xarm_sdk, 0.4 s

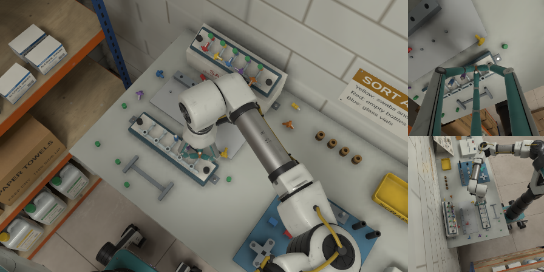R 472 -60 59, 0 1 -100, -91 -42 0, 7, tips 0 -10 198, 9 4 198, -8 6 199. Base. Camera 191 -249 1006, 32 20 -92, 54 -84 0
arm.set_servo_cartesian([472.1, -60.4, 59.4, -180.0, 0.6, -65.2])
arm.set_gripper_position(33)
arm.move_thumb(0.0, -9.7, 198.1)
arm.move_index(9.3, 4.5, 198.5)
arm.move_middle(-7.6, 5.5, 198.8)
base.move(0.0, 0.0, 0.0)

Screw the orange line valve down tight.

arm.set_servo_cartesian([471.6, -60.5, 59.0, -180.0, 0.5, -122.6])
arm.set_gripper_position(48)
arm.move_thumb(0.0, 5.3, 192.3)
arm.move_index(-13.7, -3.5, 188.5)
arm.move_middle(10.4, -10.5, 188.8)
